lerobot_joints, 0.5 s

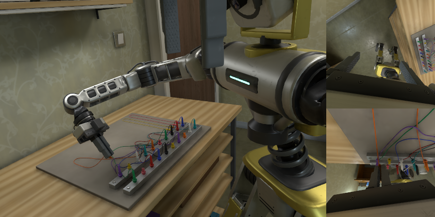R joints 65 57 -73 73 118 -98 53, 412 -295 895, -39 54 -74, -66 -73 -19, 6. L joints 160 40 -113 101 145 -106 58, 295 173 1268, 0 0 -100, 0 -100 0, 110. Torso joints 408. Base. Camera 411 460 1312, -24 -90 -36, -95 29 -10
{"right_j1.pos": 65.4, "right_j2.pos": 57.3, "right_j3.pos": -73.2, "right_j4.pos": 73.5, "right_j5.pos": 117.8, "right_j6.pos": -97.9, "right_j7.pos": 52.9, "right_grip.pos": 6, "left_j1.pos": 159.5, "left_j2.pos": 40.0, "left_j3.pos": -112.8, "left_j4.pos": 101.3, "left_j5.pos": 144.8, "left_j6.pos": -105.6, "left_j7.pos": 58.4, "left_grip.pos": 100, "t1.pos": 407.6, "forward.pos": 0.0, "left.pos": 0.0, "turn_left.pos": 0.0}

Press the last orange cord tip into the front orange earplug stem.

{"right_j1.pos": 49.2, "right_j2.pos": 87.3, "right_j3.pos": -66.0, "right_j4.pos": 100.6, "right_j5.pos": 129.1, "right_j6.pos": -84.6, "right_j7.pos": -5.1, "right_grip.pos": 0, "left_j1.pos": 159.5, "left_j2.pos": 40.0, "left_j3.pos": -112.8, "left_j4.pos": 101.2, "left_j5.pos": 144.8, "left_j6.pos": -105.6, "left_j7.pos": 58.3, "left_grip.pos": 100, "t1.pos": 407.5, "forward.pos": 0.0, "left.pos": 0.0, "turn_left.pos": 0.0}
